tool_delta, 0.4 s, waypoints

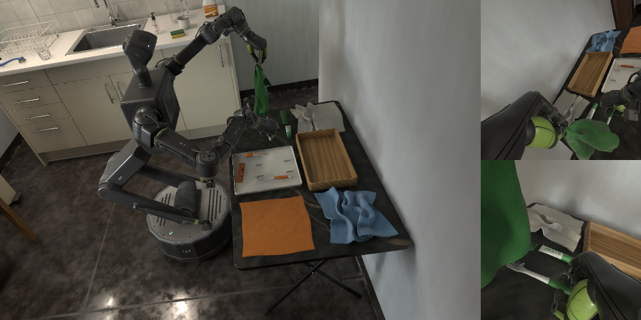R -4 1003 1288, 1 94 34, 100 0 0, 2, tips 18 33 106, 18 56 109, 7 45 63, -10 43 56, -22 42 51. L -21 695 1416, 0 100 0, -87 -1 49, 0, tips 11 -47 122, 20 -55 127, 3 -46 124, -12 -47 122, -28 -49 109. Base. Camera 1029, -10 66 74, 99 15 0

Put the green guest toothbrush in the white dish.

R357512446500500500498t502515491i504483489m500500500r500500500l500500500 L501500500t506486493i500519492m502506498r500500500l501500500 B500500500
